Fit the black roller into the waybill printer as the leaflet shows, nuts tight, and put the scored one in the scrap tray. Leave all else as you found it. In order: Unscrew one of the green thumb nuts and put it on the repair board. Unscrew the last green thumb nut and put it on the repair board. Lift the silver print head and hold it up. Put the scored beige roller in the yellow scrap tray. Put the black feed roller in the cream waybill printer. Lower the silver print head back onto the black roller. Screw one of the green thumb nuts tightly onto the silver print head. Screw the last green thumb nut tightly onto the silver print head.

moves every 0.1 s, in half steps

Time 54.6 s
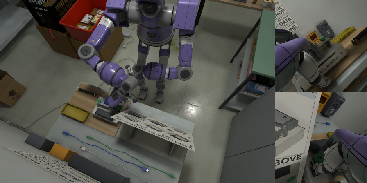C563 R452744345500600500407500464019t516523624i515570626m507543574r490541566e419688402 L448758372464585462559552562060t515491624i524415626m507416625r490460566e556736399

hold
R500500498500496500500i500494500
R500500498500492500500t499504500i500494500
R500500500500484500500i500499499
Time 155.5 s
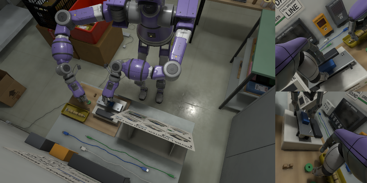C563 R399749365507599488552486416029t515515624i515575626m506544574r490540566e382677457 L441738359490598482545521587036t515479624i524429625m505428626r490458558e531695374

R502542500514500509500t500502500i500494499m500500499r500500499e504496466 L529508555475524516500r500502506
R503556497517500510500t500499500i500498500m500499500r501500500e507502459 L531534552475526516500t500506500m501493500r500500505
R502564500514502509500t500504500m500500501e508510463 L530558546479524515500
R500552500t500501500m500500501e506512474 L523568536483522514500
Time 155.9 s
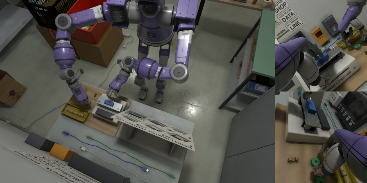C563 R400760365501600499552499415027t515516624i516573625m506543574r490540566e384677450 L447744369474591467555542572059t515491624i524417625m506416625r490460565e542701373

R498536500502500501500t500506499i500495499m500500499r500500499 L516568525486518511500r500500501
R500520500t500502500i499500500m500501500r499500500 L510562514491514506500
Rt500504500i500497500m500500499 L503548503497508503500i500499500e511520510
R500500500t500501500i500503500m500500501 L500536498e502512508
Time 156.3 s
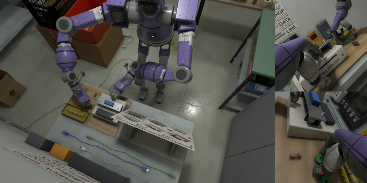C563 R400765365500600500552500414023t515520624i515572625m506544574r490540566e384679447 L448757372466587464560550563059t515490624i524416625m506416625r490460566e547709376

L500526500e499510506
L500516500m500501500
L500514498
Li499501500
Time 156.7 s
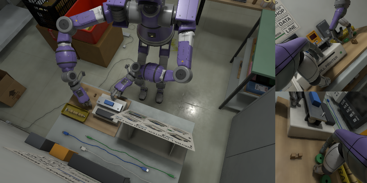C563 R400765365500600500552500415023t515521624i515573625m506543574r490540566e385679447 L448759373464586463559552562061t515490624i524415625m506413624r490460566e547710377

L500512498503500497500m501504501
hold
Li500502500m501505501
hold
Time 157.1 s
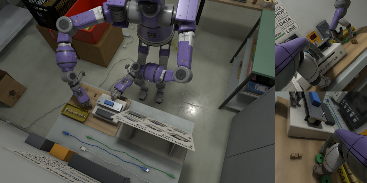C563 R400765365500600500552500415023t515521624i515574625m506543574r490540566e385679447 L448759373464585462559552562061t515490624i524415625m506413625r490460566e548710377

Lm500506501
hold
Li500502501m500507502
Rt500504500i500496500
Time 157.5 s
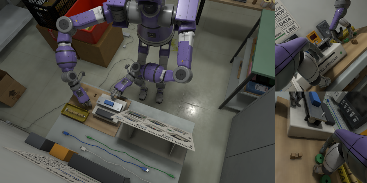C563 R400765365500600500552500415023t515521624i515574625m506543574r490540566e385679447 L448759373464585462559552562061t515490624i524416625m506414625r490460566e548710377

Lm501507501
Rt500504500 Lm501507501
Rt500503500i500496500
Rt499503500i499497500 Lm500508500
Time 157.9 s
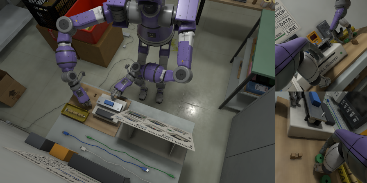C563 R400765365500600500552500415017t515525624i516570625m506543574r490540566e384679447 L448758372464585462559552561060t515490624i524416626m506414626r490460566e548710377

Ri499497500 Li499501499
Rt500503500i500496500
Rt500503500i500496500
Rt500504500i500496500
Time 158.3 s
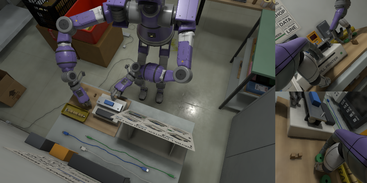C563 R400765365500600500552500415013t515527624i515566625m506543574r490540566e384679447 L448758372464585462559552561060t515490624i523417625m506415626r490460566e547710377

Rt500502500i500498500 Lm501508500
Rt501506498i501494498m500500498r500500498 Li501500500
Rt501510497i502490497m500500497r500500497
Ri501489497m500500497 Li501499500m500509499
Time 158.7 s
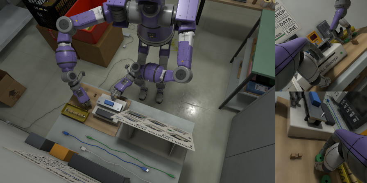C563 R400765365500600500552500415011t515528624i515565625m506543573r490540564e385679447 L448758372464585462559552561060t515490624i524416625m507415626r490460566e548710377

Rt501511497m500500497r500500497
Rm500500497r500500497
Ri502490497m500500497
R500498500500494500500i502489497m500500497r500501497
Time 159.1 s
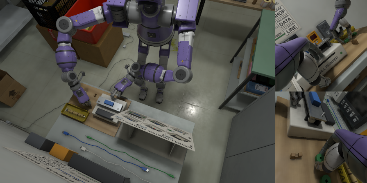C563 R400765365500600500552500415011t515529624i515565625m506544569r490540561e384679447 L448758372464585462559552561060t515490624i524416625m506415625r490460566e547710377

R500492500500484500500 Li499500501m500510500
R498482499500476500500m500500497r500501497
R497472497500468500500
R500460498500464500500m500500497r500501498
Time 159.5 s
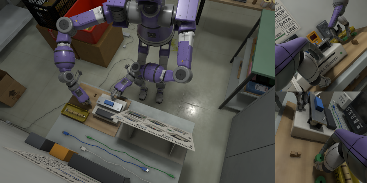C563 R399761365500600500566500425011t515529624i515565625m506544566r490542558e385680447 L448758372464585462559552561060t515490624i523415626m506415625r490460566e547710377

R500446500500462500500 Lm500511500
R501440498502464500500
R507438494502462500500m500501498r500501499
R520442491500462500500e507478476 Li500500499
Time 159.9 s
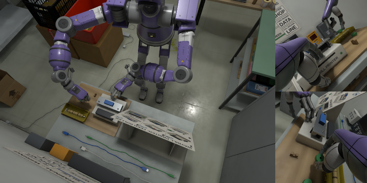C563 R400749365500600500584500446011t515529624i515565625m507544564r490543556e385677444 L448758372464585462559552561060t515490624i523416626m506415625r490460566e547710377

R534442488500462500500 Li501500499
R545452483502464501500
R552462477502462500500 Lm500511499
R558478474502462500500
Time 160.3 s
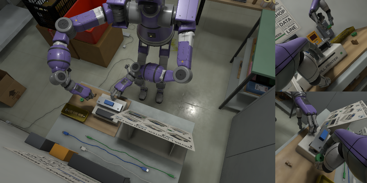C563 R410738362500600500596500472011t515529624i515565625m507545563r490543556e388673436 L448758372464585462559552561060t515490624i524416625m506415625r490460566e547710377

R567490470500462500500 Lm500512499
R569500469500464500500e534496436
R571502469500464500500
R571500469500462500500
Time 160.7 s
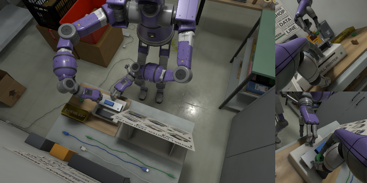C563 R425736356500600499600500500011t515529624i515565625m507545563r490543556e396673423 L448758372464585462559552561060t515490624i524416625m506415625r490460566e547710377

R569504469502462500500
R568502467500464500500
R571502469500462500500e561502436
R569502469500462500500e568500439
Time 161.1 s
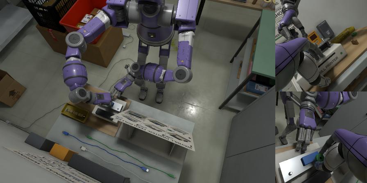C563 R440737350500600500596500528011t515529624i515565625m507545563r490543556e408675409 L448758372464585462559552561060t515490624i524416625m506415625r490460566e547710377

R569500469500464500500
R554506475500464500500
R533516484500464500500
R515518492500472500500
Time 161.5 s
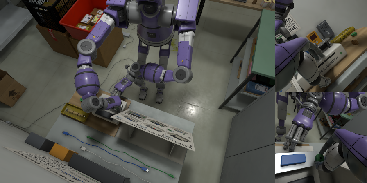C563 R452738345500600500585500553011t515529624i515565625m507545563r490543556e423677398 L448758372464585462559552561060t515490624i524416625m506415625r490460566e547710377

R503516497500478500500
R500510500500486502500
R500504500
hold
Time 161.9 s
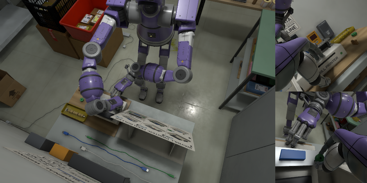C563 R452740345500600500578500562011t515529624i515565625m507545563r490543556e428679396 L448758372464585462559552561060t515490624i524416625m506415625r490460566e547710377

Lm500512499
hold
hold
hold
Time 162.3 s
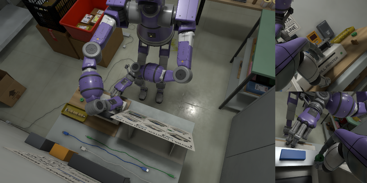C563 R452740345500600500578500562011t515529624i515565625m507545563r490543556e428679396 L448758372464585462559552561060t515490624i524416625m506415625r490460566e547710377

R497502497
hold
hold
hold
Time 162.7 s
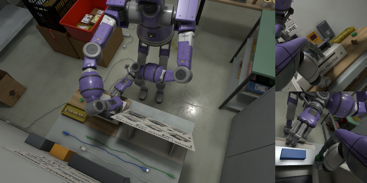C563 R452741344500600500578500562011t515529624i515565625m507545563r490543556e428679396 L448758372464585462559552561060t515490624i524416625m506415625r490460566e547710377

R500504502 Lm501513499
R503506503498500499500
R503508503
R500510502 Lm500513499
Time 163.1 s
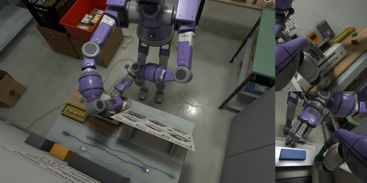C563 R453742345500600499578500562011t515529624i515565625m507545563r490543556e427679397 L448758372464585462559552561060t515490624i524416625m507415625r490460566e548710377

R498512500
R498514499
R500500498 L500500498500500500500
Lm499513499
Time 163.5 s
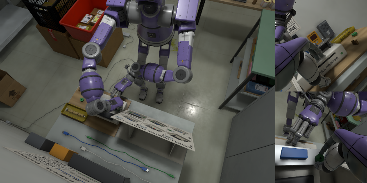C563 R452743345500600499578500562012t515528624i516564625m507545563r490543556e427680397 L448758372463585461559553561059t515490624i524416625m507418625r490460566e548710377

L500504500m499510499
Lm499507499
L502506501m499505499
hold
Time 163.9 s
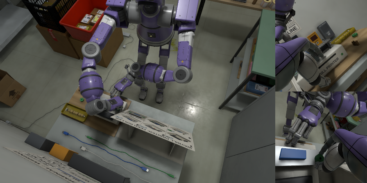C563 R453742345500600499578500562011t515528624i516565625m507545563r490543556e427680397 L448758372463584461559554561057t515490624i524416625m506420625r490460566e548710377

R498502500 Lm500504499
R499506502502500500500 Lm500503499
R499510502 Lm500502499
R500510500502500501500 Lm500502499
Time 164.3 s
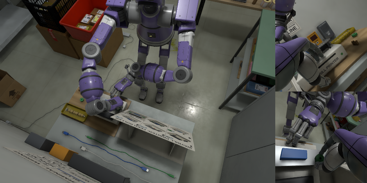C563 R452743345500600500578500562011t515528624i516565625m507545563r490543556e427680397 L448758372463585461559553561058t515490624i524416625m506420625r490460566e548710377

R500508500 Lm500501500
R500506502
Lm500500501
Lm500500501
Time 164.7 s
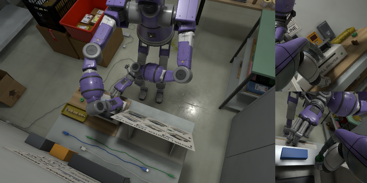C563 R452744345500600500578500562012t514528624i515564625m507545563r490543556e428681396 L448758372463585461559553561058t515490624i524416625m506419625r490460566e548710377

Lm500499501
Lm500499501
R500504500500506500500 Lm499498500
R502502501500514500500
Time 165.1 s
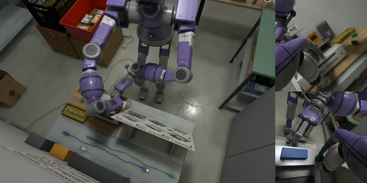C563 R452744345500600500579500561012t514528624i515564625m507545563r490543556e427681397 L448758372463585462559553561059t515490624i524416625m506417625r490460566e548711377

R500502502500524500500
R500502500502534500500
R500504500500562500500t503511498i501491498e434492540 Lm500500501
R500504500500590500500
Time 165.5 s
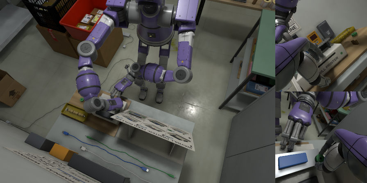C563 R452744345499600501594501535012t514528624i516564625m507545563r490543556e418680402 L448758372464585462559553561060t515490624i524416625m506415625r490460566e548711377

R499502502500604498500t503512498e406480574
R499502502500606498500 Lm501501500
R499502502500600498500 Lm501501500
R498504500498586499500e465454541
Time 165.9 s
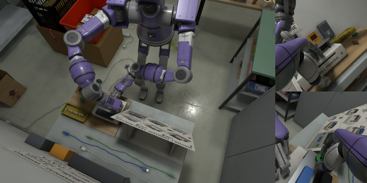C563 R452743345500600501592501462011t515529624i515565625m507545563r490543556e401674416 L448758372464585462559553561060t515490624i524416625m506415626r490460566e548711377

R500504500498578500500
R500502502500564498500
R500504502500550498500e512436497
R499504502500544500500e520438489
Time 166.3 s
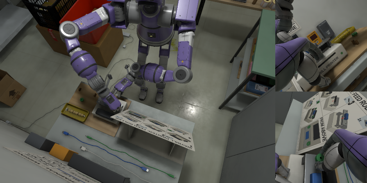C563 R452744345501600500564500423011t515529624i515565625m507545563r490543556e401661418 L448758372464585462559553561060t515490624i524416625m506415626r490460566e548710377

R499502502500542500500e517458492
R501504504502544500500e498498500 Lm500502499
R501506504502558501500e481542509 Le500504500
R498504500500572502500e480568509
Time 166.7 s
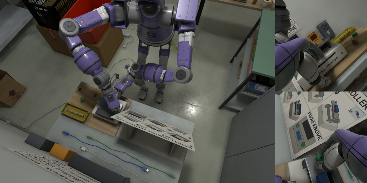C563 R453744345501600501532501405010t514531624i515567626m507545563r490543556e401660418 L448758372464585462559553561060t515490624i524416625m507415625r490460566e548711377

R498502500498584500500t504508498
R498504500498598500500
R498504500500606502500
R498502500500606502500e559518439
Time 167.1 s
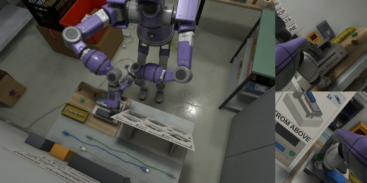C563 R452744345502600499464500407010t517530624i515566626m507545563r490543556e404669413 L448758372464585462559553561060t515490624i524416625m507416625r490460566e548710377

R500504502500608502500t500508497i502487496
R500504502502608501500e576512439
R500502502502594501500 Lm499501501
R501502504503550503500
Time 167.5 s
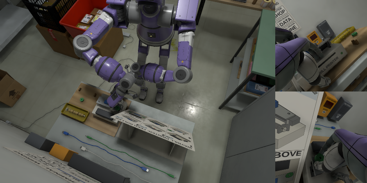C563 R452744345501600498410500457011t516529624i516565625m507545563r490543556e418672401 L448758372464585462559553561060t515490624i524416625m507416625r490460566e548711377

hold
hold
Lm500501500
R500500500500500500500
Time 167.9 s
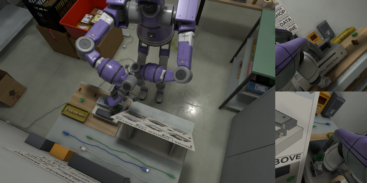C563 R452744345500600499407499463011t517529624i516565625m507545563r490543556e420673400 L448758372464585462559553561060t515490624i524416625m506416626r490460566e548711377

hold
hold
Lm501501500
R500500500500500500500
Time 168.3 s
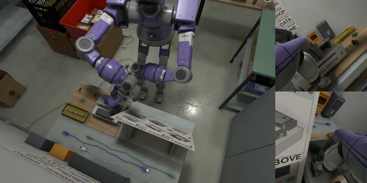C563 R452744345500600498407499463011t516529624i516565625m507545563r490543556e420673400 L448758372464585462559553561060t515490624i524416625m506416625r490460566e548711377

hold
Rt499510498i501489497
hold
Rt500508498i501491498
